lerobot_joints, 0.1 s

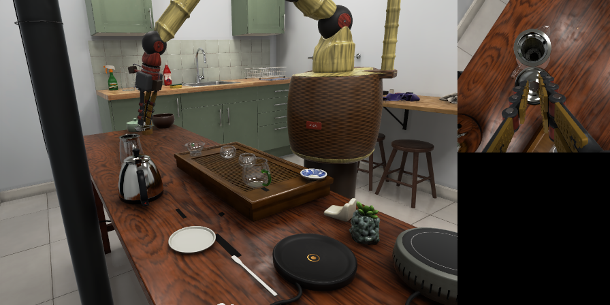R joints 36 54 2 82 156 -30 58, 618 -499 941, 8 -30 -95, -97 -26 1, 15. Torso joints 333. Base. Camera 1308 469 1144, -74 -60 -29, -62 78 -4
{"j1.pos": 36.3, "j2.pos": 53.5, "j3.pos": 2.0, "j4.pos": 82.4, "j5.pos": 156.4, "j6.pos": -29.6, "j7.pos": 58.1, "grip.pos": 12, "t1.pos": 332.6, "forward.pos": 0.0, "left.pos": 0.0, "turn_left.pos": 0.0}

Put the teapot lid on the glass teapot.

{"j1.pos": 36.7, "j2.pos": 54.8, "j3.pos": 1.7, "j4.pos": 80.1, "j5.pos": 155.4, "j6.pos": -31.0, "j7.pos": 61.1, "grip.pos": 7, "t1.pos": 332.7, "forward.pos": -0.1, "left.pos": 0.0, "turn_left.pos": 0.0}
